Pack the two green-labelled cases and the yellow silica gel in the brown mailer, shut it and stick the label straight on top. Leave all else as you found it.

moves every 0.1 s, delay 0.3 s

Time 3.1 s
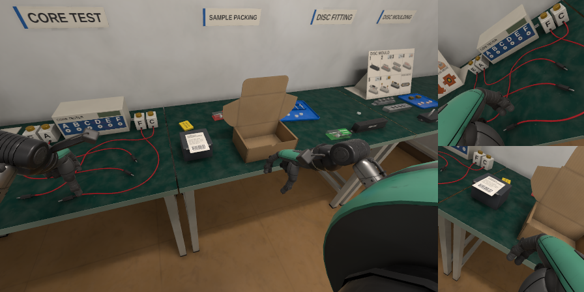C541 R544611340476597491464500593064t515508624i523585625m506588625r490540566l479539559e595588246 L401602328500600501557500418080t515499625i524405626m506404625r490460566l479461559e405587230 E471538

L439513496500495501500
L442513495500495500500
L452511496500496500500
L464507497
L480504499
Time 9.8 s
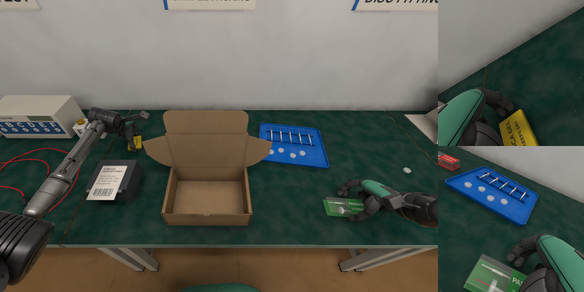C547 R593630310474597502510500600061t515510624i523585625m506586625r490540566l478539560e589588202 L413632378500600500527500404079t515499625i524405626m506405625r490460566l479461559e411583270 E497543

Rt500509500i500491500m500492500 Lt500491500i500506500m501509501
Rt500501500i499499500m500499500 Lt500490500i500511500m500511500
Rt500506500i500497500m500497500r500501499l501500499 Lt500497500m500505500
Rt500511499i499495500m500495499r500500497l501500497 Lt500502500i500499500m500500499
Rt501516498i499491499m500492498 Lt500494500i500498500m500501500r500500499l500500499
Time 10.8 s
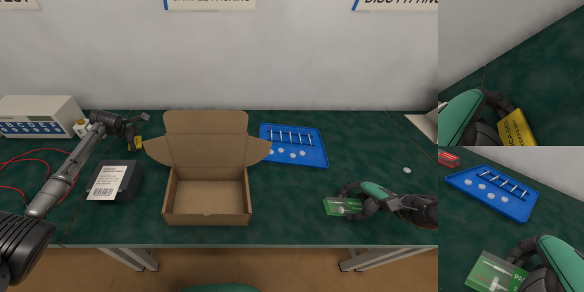C547 R593632310474597503510500600046t515517624i523578625m506578625r490540563l479539557e589588202 L413633379500600500527500404067t515493625i524411626m506411625r490460565l478461559e411583270 E497543

Lr500500497
Lr500500497l500500498
R499497500r500501498l500501498 L501498499500501500500
R496484501498500500500 L504490497500506500500r500499497l500500498
R490469501494499499500 L507480496500513500500
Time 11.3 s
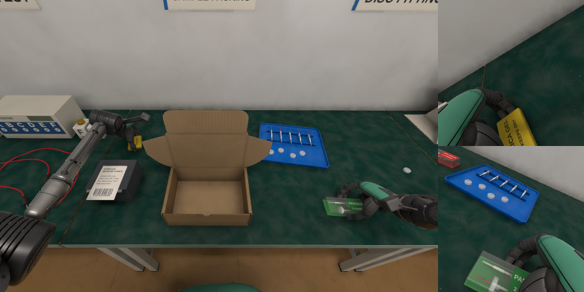C547 R593632310474597503510500600045t515517625i524577625m506578625r490540559l479539554e589588202 L413633379500600500527500404065t515492624i523412626m506412625r490460561l479460555e411583270 E497543

R475459502488498497500r499501499l500501499 L511474492500521500500
R460458502483497495500 L513474489499527500500t500486499i500507500r499499499l500499499
R449464502480497493500 L511475485499530499500
R443470503479497493500r500502499l500501499 L507476483500531499500
R439476503482497492500 L501477479500531499500r500499499l500499499
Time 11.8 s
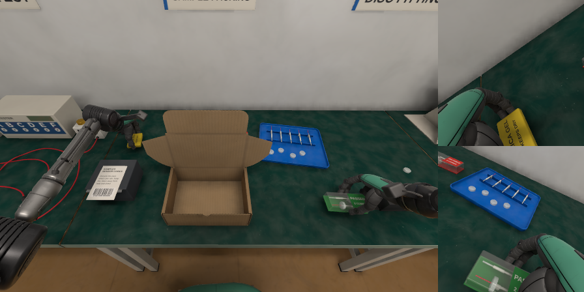C547 R590624310475597497509505599045t515517625i524577625m506578625r490541557l479540552e594587205 L415628377500600500515500401064t515492624i523413626m506413625r490459557l479460552e407582268 E497543

R436479502486496492500e508490574 L496477474499531499500
R434481502492496492500e502486572 L493475469499531499500
R433483502498496492500e494484570 L493474466500531499500
R433486502504496493500e486486564 L495474464500530499500
R432488503510496495500e477489559 L498475466499528499500
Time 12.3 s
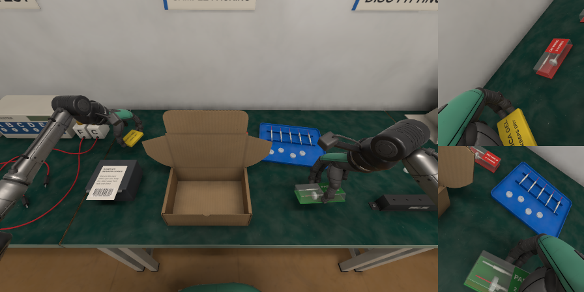C547 R560607310489592463507537593045t515517625i524577625m506578625r490543556l478542550e605582236 L419614367499600500459500409064t515492624i524413626m506413625r490458556l478458551e398578263 E497543

R433492503514496497500e469497549 L500480472499522499500
R434497503517497499500e460507538 L501485481499516499500
R435506502518497502500e460515523 L500492490
R439515502517498507500e465518510 L500497496499503500500
R446527501514499512500e478520495
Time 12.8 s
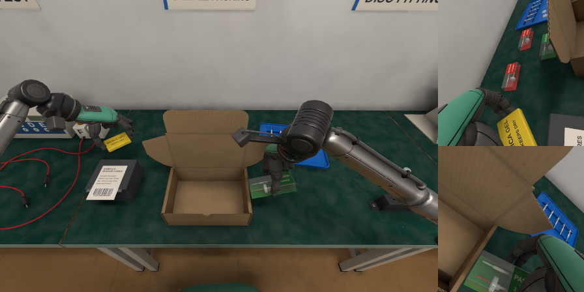C547 R527600312503596472505528596045t515517625i524577625m506578625r490543556l478542550e597576268 L417602350499600501421500439064t515492624i524413626m506413625r490458556l478458551e389574257 E497543

R454539501510499516500e488524480
R466549501506500518500
R477553500503500517500 L500499500
R488546500502500512500 Lt502485499r500499500
R495535500501500506500t501511499i499495500m500495499
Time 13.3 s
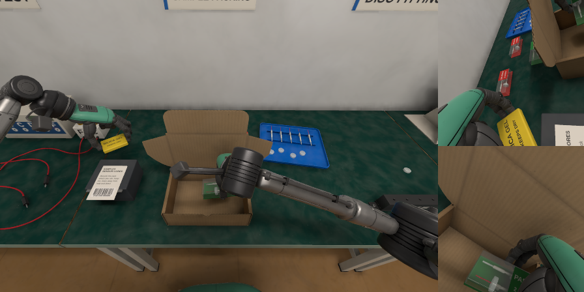C547 R497610314491600497501503600045t515517625i524577625m506578625r490543556l478542550e582585272 L417601348500600500416500445064t515492624i524413626m506413625r490458556l478458551e388573257 E497543

R499520500500500503500t500504500i500498500m500498500
R500509500t500499500i500501500m500501500
Rt500499500i500501500m500501500
Rt500498500i500502500m500502500
Rt500498500i500503500m500503500
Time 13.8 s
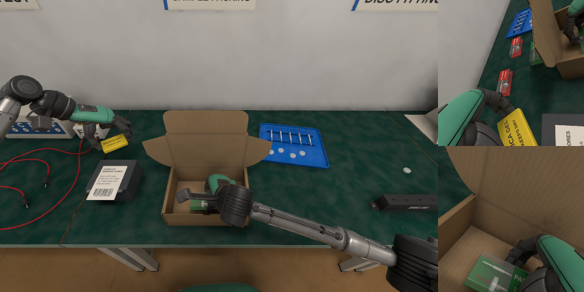C547 R490630315474597500501500600046t515517625i524578626m506578625r490543556l478542550e583591262 L417601348500600500416500445064t516492624i524413626m506413625r490457556l478458551e388573257 E497543

Rt500494500i500506500m500506500r500499501l500499501 Lt500486499
Rr500500503l501497503
Rr500499505l500499504
Rr500497505l501498504
R500490500r500498506l501500505 L505501489500503500500
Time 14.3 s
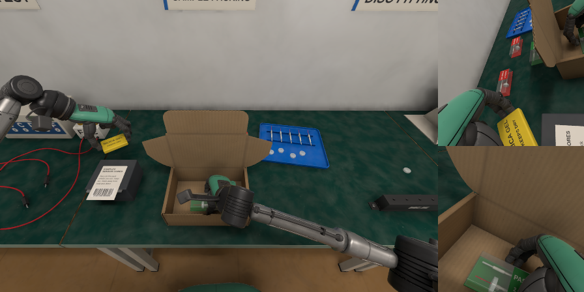C547 R490631315474597500501500600054t515513625i524581626m506582626r490543556l478542551e583591261 L417601348500600500416500445064t516492624i524413626m506413625r490457556l478458551e388573257 E497543

R500477500500499500500r500500503 L511502473500507500500
R501465499499494504500r500501503l500500503e510489509 L519503457501511500500
R502461498498486508500r500500502l500500502e523481508 L526503446501513499500
R503463499497480512500 L536502444500515499500
R504469498497477514500t500498500i500502500m500502500 L544499449499516500500
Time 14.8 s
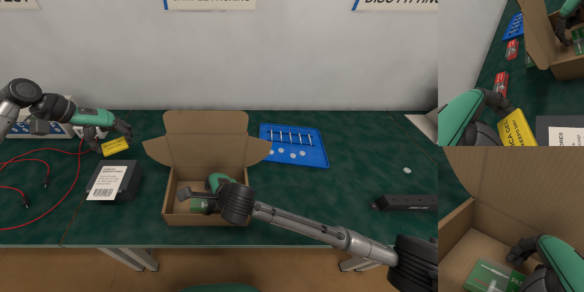C547 R490628315474597500501500600061t515509625i524585626m506585626r490541563l479539556e583590262 L418601345500600500415499447064t516492624i524413626m506413625r490457556l478458551e387574253 E497543

R513475498496477514500t500492500i500507500m500507500r500499501 L553498459499515500500
R525480497496477513500t500489500i500511500m500511500 L560498469499514499500
R539486497496481511500 L566502480499513499500
R550494496496486508500 L568505489499513499500t499485499
R556500496496489506500 L567513496499512500500
